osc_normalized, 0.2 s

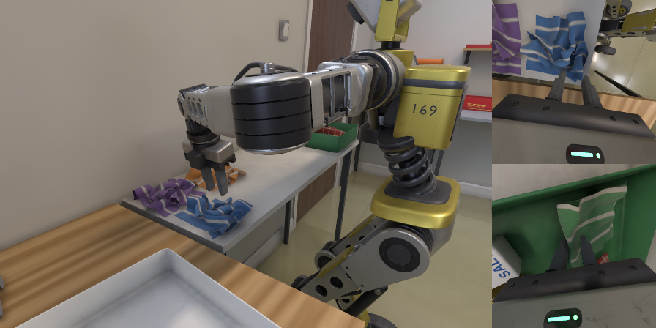R 481 -480 33, 44 1 -90, 90 3 44, 24. L 287 340 114, 0 -24 -97, -100 1 0, 31. Base. Camera -150 805 413, 57 -75 -35, -79 -61 1

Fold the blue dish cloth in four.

[-0.053, 0.001, 0.001, -0.007, 0.061, -0.001, 0.57, 0.000, 0.000, 0.000, 0.000, 0.000, 0.000, 0.44, 0.000, 0.000, 0.000]
